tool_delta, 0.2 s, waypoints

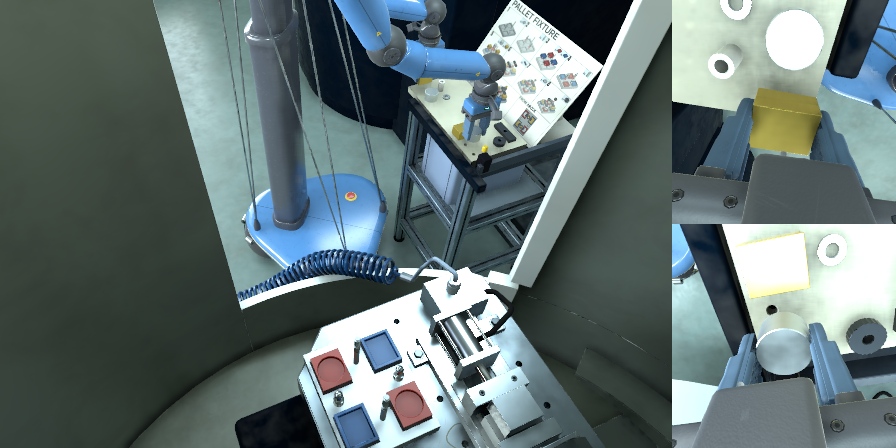R 408 1041 1198, 0 100 0, 92 0 39, 43. L 287 1041 1486, -1 100 0, -92 -1 -39, 50. Base. Camera 1252, 0 78 63, 100 0 0

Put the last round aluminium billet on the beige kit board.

R500500521500500500488 L500500520500500500487 B500500500
